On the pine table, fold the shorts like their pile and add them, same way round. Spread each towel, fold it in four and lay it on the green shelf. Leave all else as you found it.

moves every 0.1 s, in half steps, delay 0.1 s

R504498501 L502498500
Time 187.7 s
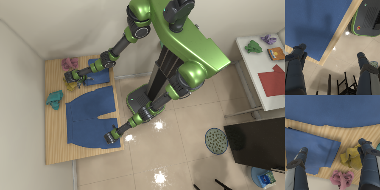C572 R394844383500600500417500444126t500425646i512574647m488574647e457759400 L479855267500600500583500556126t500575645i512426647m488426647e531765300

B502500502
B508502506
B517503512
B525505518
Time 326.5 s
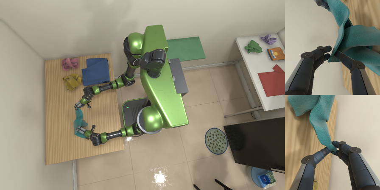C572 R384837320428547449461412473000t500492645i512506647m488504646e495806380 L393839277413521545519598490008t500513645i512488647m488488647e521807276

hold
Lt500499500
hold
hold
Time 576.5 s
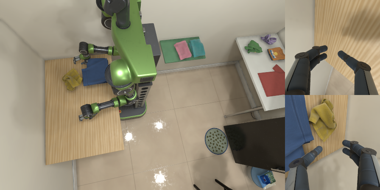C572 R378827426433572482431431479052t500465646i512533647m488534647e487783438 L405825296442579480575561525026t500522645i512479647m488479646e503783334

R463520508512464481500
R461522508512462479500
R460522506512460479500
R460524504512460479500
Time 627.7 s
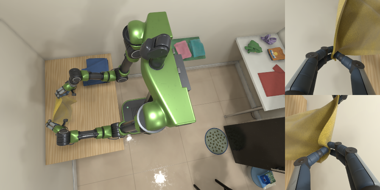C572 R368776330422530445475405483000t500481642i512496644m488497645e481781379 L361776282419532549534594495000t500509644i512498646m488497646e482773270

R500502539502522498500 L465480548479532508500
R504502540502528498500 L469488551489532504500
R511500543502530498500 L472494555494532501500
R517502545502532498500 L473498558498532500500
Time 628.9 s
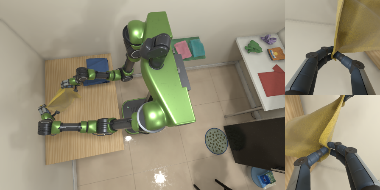C572 R373778350408534479466406493000t500481642i512495644m488497645e491783382 L349773308445535576521594472000t500509644i512498646m488497646e461757274

hold
L504498499
hold
hold
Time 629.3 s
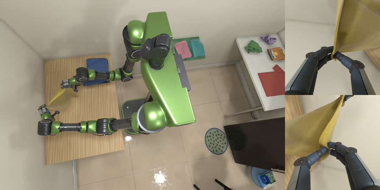C572 R373778350408534480466406493000t500481642i512495644m488497645e491783381 L349773308445534576520594472000t500509644i512498646m488497646e460757274

hold
hold
hold
hold
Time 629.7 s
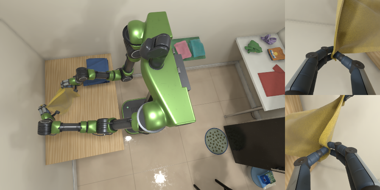C572 R373777350408534480466406493000t500481642i512495644m488497645e491783381 L349773308445534576521594472000t500509644i512498646m488497646e460757274

hold
hold
hold
hold
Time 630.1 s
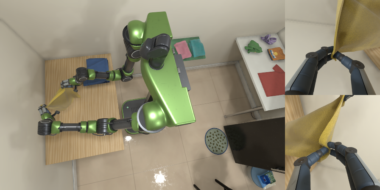C572 R373777350408534480466406493000t500481642i512495644m488497645e491783381 L349773308445534576521594472000t500509644i512498646m488497646e460757274

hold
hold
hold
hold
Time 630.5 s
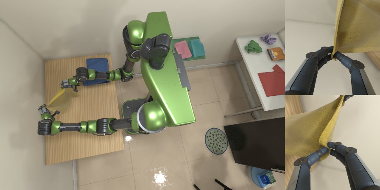C572 R373777350408534480466406493000t500481642i512495644m488497645e491783381 L349773308445534576521594472000t500509644i512498646m488497646e460757274

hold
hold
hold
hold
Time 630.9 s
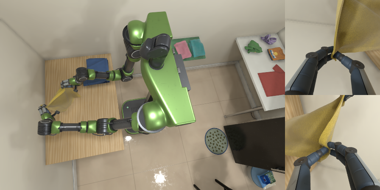C572 R373777350408534480466406493000t500481642i512495644m488497645e491783381 L349773308445534576521594472000t500509644i512498646m488497646e460757274

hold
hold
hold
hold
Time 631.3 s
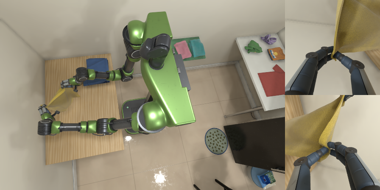C572 R373777350408534480466406493000t500481642i512495644m488497645e491783381 L349773308445534576521594472000t500509644i512498646m488497646e460757274

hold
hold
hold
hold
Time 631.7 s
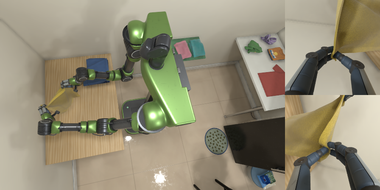C572 R373777350408534480466406493000t500481642i512495644m488497645e491783381 L349773308445534576521594472000t500509644i512498646m488497646e460757274

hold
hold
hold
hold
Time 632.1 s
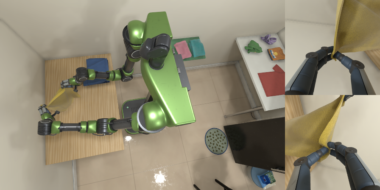C572 R373777350408534480466406493000t500481642i512495644m488497645e491783381 L349773308445534576521594472000t500509644i512498646m488497646e460757274

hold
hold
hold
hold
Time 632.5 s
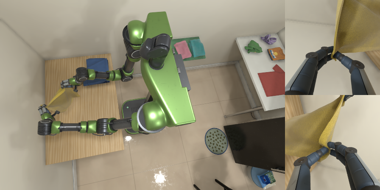C572 R373777350408534480466406493000t500481642i512495644m488497645e491783381 L349773308445534576521594472000t500509644i512498646m488497646e460757274

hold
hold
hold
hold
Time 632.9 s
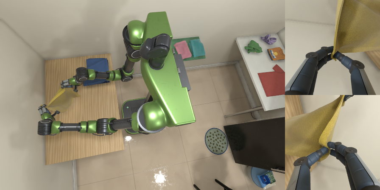C572 R373777350408534480466406493000t500481642i512495644m488497645e491783381 L349773308445534576521594472000t500509644i512498646m488497646e460757274

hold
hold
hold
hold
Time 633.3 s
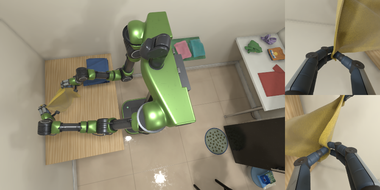C572 R373777350408534480466406493000t500481642i512495644m488497645e491783381 L349773308445534576521594472000t500509644i512498646m488497646e460757274

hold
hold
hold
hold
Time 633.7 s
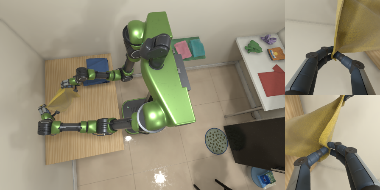C572 R373777350408534480466406493000t500481642i512495644m488497645e491783381 L349773308445534576521594472000t500509644i512498646m488497646e460757274

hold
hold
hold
R476502515 L476502515
R453508528 L453508528
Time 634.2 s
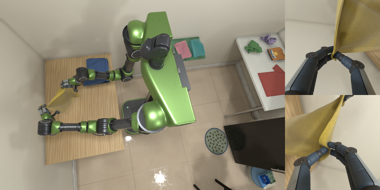C572 R373777350408534480466406493000t500481642i512495644m488497645e491783381 L349773308445534576521594472000t500509644i512498646m488497646e460757274

R442516534 L442516534
R451530528 L451528530
R473544518502500498500 L477542517498500500500
R497556505503500493500 L504554501496500499500
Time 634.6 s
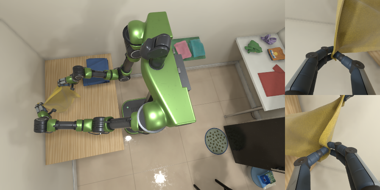C572 R365780354408534480466406493000t500481642i512495644m488497645e486782381 L341776312446534576521594472000t500509644i512498646m488497646e454751276

R519556492502500491500 L528558486
R535552483502500491500 L544554477495500497500
R547546472502500489500 L557546468495500497500
R558540466502500489500 L568542462495500497500
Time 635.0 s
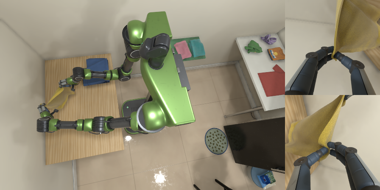C572 R365789354410538480463408492000t500481642i512495644m488497645e488783382 L343785312446536576521593471000t500509644i512498646m488497646e456753276

R568536462502500489500 L575540458495500497500
R572536461502500489500 L579540458495500497500
R572540461504500489500 L579544458495500497500
R570544461504500487500 L578548460495502497500
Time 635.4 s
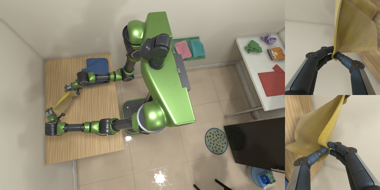C572 R375796348412543480458410491000t500481642i512495644m488497645e495784382 L354792305446539575523592468000t500509644i512498646m488497646e466762274

R566550464504500487500 L574554461495502497500
R564554465502500487500 L572556461495500497500
R564558465502500487500 L570560463495500497500
R564560465502500487500 L570562463495500497500
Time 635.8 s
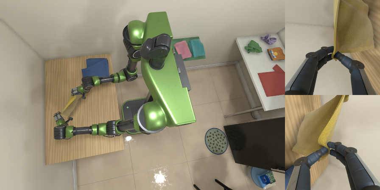C572 R385803342415550481452413489000t500481642i512495644m488497645e501784384 L365800299447542574525591466000t500509644i512498646m488497646e476770272

R564562465504500487500 L570566463495500497500
R565564467504500487500 L570566463495500497500
R565564467504500487500 L570568463495500497500
R563566467504500487500 L570570461495502497500
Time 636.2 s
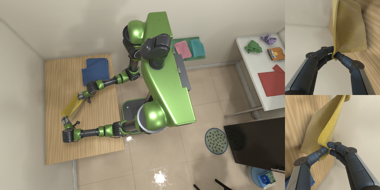C572 R395813336419556482446417488000t500481642i512495644m488497645e505785386 L376811293448545572526589464000t500509644i512498646m488497646e486775272

R564566465504500487500 L568570464495502497500
R564568465501498485500 L568570462495500497500
R564566465501498485500 L570568463495500497500
R565566467501500485500 L570568463495500497500
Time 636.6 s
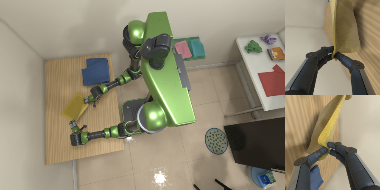C572 R404823331422561483441420487000t500481642i512495644m488497645e508785387 L386821287449547572527588462000t500509644i512498646m488497646e495779271

R565564467504500487500 L570566463495500497500
R567562466504500487500 L570566463495500497500
R564560465503500485500 L570566463495500497500
R564558465503500485500 L568566464495500497500
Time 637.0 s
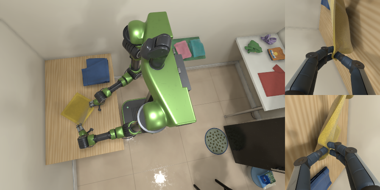C572 R416835325428567484435426485000t500481642i512495643m488497645e509785389 L398833281450550571529587460000t500509644i512498646m488497646e504782271

R564558465503500485500 L568564464
R564556465503500485500 L566562464495500497500
R563556467503500485500 L566562464
R563554467503500485500 L566560464495500497500
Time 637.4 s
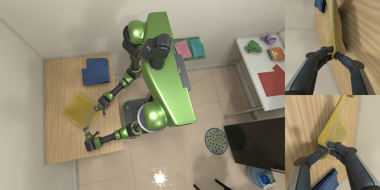C572 R426845319433573486429431484000t500481642i512495643m488497645e508785388 L409844275450552570530585458000t500509644i512498646m488497646e511783272

R563554467503498485500 L567560466
R561552467503498485500 L563556467495500497500
R559552468501500485500 L563556467
R557552470501500485500 L561554467495500497500
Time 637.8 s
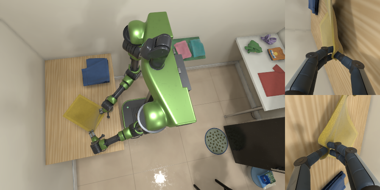C572 R435854313439578487424437483000t500481642i512495643m488497645e507785386 L419854269451554569532584457000t500509644i512498646m488497646e516784273

R557552470503500485500 L559552470
R555550471503500485500 L557550470496500499500
R553546471503500483500 L557548470
R554546473503500483500 L555546471496500499500
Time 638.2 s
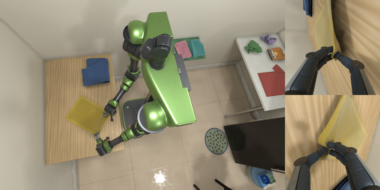C572 R444862308445583488419444482000t500481643i512495643m488497644e505785383 L428862264452556568533583455000t500509644i512498646m488497646e519784273

R550544474504500481500 L553542471
R546542476505500483500 L548538474
R533528483 L535526483498500498500
R521516492
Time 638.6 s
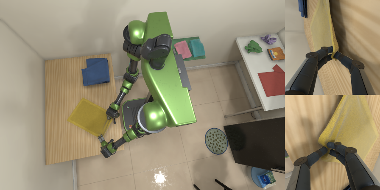C572 R453870304453588490414452481000t500481643i512495643m488497644e502784378 L436870259452557567533582454000t500509644i512498646m488497646e521784274

hold
L504500501
hold
hold
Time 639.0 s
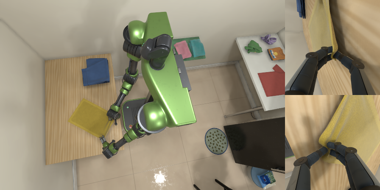C572 R455872302455589491413454481000t500481643i512495643m488497644e502784376 L439872258452557566534582454000t500509644i512498646m488497646e521784274

R500498502t500523490i500486491m500484490 Lt500474484i500520488m500519488
R500496502t500513496i500502498m500500497 L500496500t500489493i500504495m500504495
Rt500500502i500521503m500519502 Lt500508500i500486500m500486500
R500494502t500494503i500524503m500523502 L500494500t500516501i500483500m500481501
Rt500491503i500526503m500524502 L502494502t500518502i500480500m500480501
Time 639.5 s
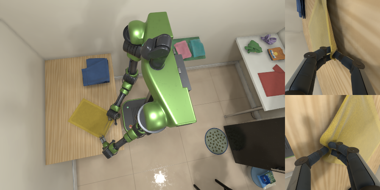C572 R455872302455589491413454481000t500483643i512498643m488500644e502784376 L439872258452557566534582454000t500508644i512496646m488495645e521784274

R502494502t500494502i500516501m500515501 L502494502t500511502i500487501m500488501
R511494504i500507500m500506500 L507494496t500503501i500494501m500496501
R519494504i500501500 L512494487
R530492506i500499500m500499500 L518490478t500499500m500501500
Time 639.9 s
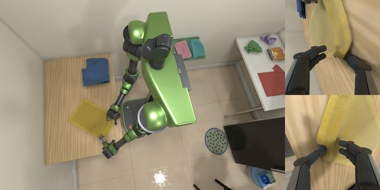C572 R455871303455589491413454481032t500475646i512524646m488524647e502784377 L439871257452557566534582453032t500525646i512476646m488476647e522784274

R536488509m500499500 L523486473i500501500
R541480512i500499500 L526480468
R541472512 L526472468
R539466511 L524466469
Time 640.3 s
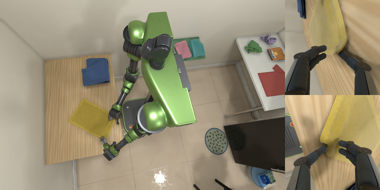C572 R460869304455589491413454481031t500475646i512524646m488523647e504784380 L442869253452557566534582454030t500524646i512477647m488477647e522785274

R535462509 L521462473
R528462507 L516462480
R520466506 L512466487
R513476504 L509476494
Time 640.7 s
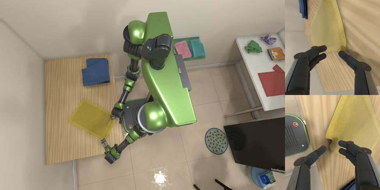C572 R466864305455589490413454481031t500475646i512523646m488523647e506785385 L445864249452557566534582453030t500524646i512477647m488477647e524785275

L505486497
hold
hold
hold
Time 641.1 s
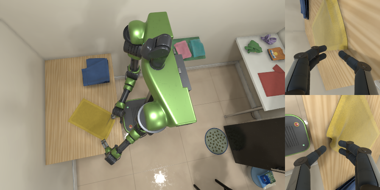C572 R467861305455589491413454481031t500475646i512523646m488523647e507785386 L446861248452557566534582453030t500524646i512477647m488477647e525785276

R484490509500508498500t500492499i500508500m500508500 L500492502500490498500t500508500i500492500m500492500
R467480517499518496500t500488499i500513500m500513500 L499488504497480495500t500513500i500487500m500487500
R452472524499528496500 L499482506494472491500
R446468525499534496500t500494500 L498480509492468491500
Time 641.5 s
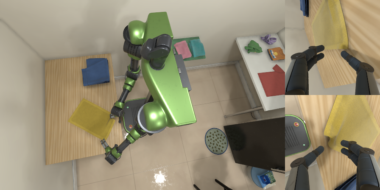C572 R464859306456590493412456485048t500467645i512532647m488532647e507785386 L446860247449559563538581455047t500533646i512469647m488469647e526785277

R442468528499536496500 L500480510492466489500
R438466527499538496500m500501500 L498478513492464489500
R436466525499538496500 L498478513492462489500
R433468524499540496500 L499478515492460489500
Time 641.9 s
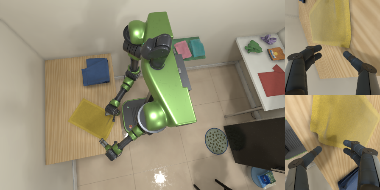C572 R456855310458591500409458501055t500463645i512536646m488536647e506785385 L445857248443564552549577459055t500537646i512464647m488464647e531785281

R431470524499540496500 L499480516492458489500
R431472524499542494500 L499480516492458489500
R431474522499542494500 L500480518492458489500
R429476520499544494500 L500480518491458487500
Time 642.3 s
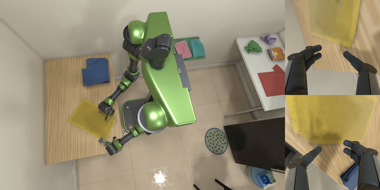C572 R444850315462592509411461524055t500463645i512536646m488536647e503785382 L445854250437570533563571469056t500537646i512464647m488464647e537784285

R428480519499546494500 L500482520493458487500
R426480517496546493500 L498480523497458486500
R424482515493546493500 L501480526499458486500
R422484516493548493500 L502480528501458485500
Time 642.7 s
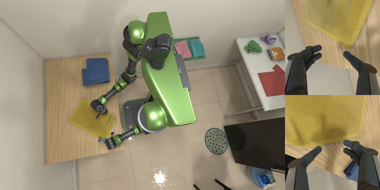C572 R432847317469594517418465546055t500463645i512536646m488536647e497784377 L444851253437576515574565483056t500537646i512464647m488464647e542783286

R419484514491548494500 L502482532501460485500
R419484514493548493500 L503482534501460485500
R419486514491548494500 L504482538501460485500
R421486512493548493500 L504482538501458485500
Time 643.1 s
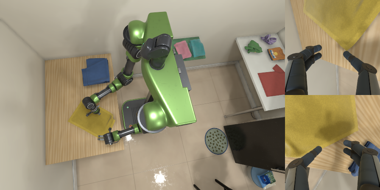C572 R421845319477595519430470565055t500463645i512536646m488536647e490782373 L444849257441580503580559499056t500537646i512464647m488464647e544783284

R422488510491550494500 L502484540501458485500
R426490509491550494500 L502486540501458485500
R430492506491548494500 L502488540501460485500
R433494503491548494500 L504490540501460485500
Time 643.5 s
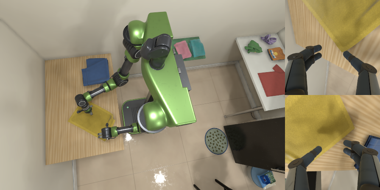C572 R408843321486597520450476583055t500463645i512536646m488536647e480779370 L445846263448585491583553518056t500537646i512464647m488464647e544783281

R439496502491548494500 L504494538504460487500
R443498499489546498500 L503496536508458488500
R447498500488546500500 L503496536510458488500
R449500500488546500500 L505496534510458490500
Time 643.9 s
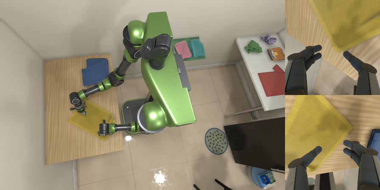C572 R397843321495598517476482595055t500463645i512536646m488536647e472776368 L445845269459589480580545540056t500537646i512464647m488464647e540784279

R451500500488546502500 L503496534510460490500
R453500499488544502500 L503498534510460490500
R457500498488542502500 L503498534510462490500
R459502498490542502500 L505498534510462490500
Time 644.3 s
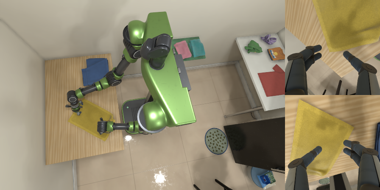C572 R390843321498599512497488599055t500463645i512536646m488536647e468774368 L446845274468592477572539557056t500537646i512464647m488464647e537784278

R463504497490540502500 L504496532510462490500
R465504497490540502500 L504498532510464490500
R467504498490538502500 L504498530509466492500
R469504498490538502500 L504498530509468492500
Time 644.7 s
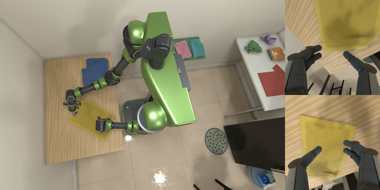C572 R382844320500600506523494597055t500463645i512536646m488536647e465773368 L446845280480595477559531575056t500537646i512464647m488464647e534784278

R473506497490536502500 L504498528507468493500
R475506497492532502500 L503498526507470493500
R484504499494522501500 L502498520505478495500
R492500500
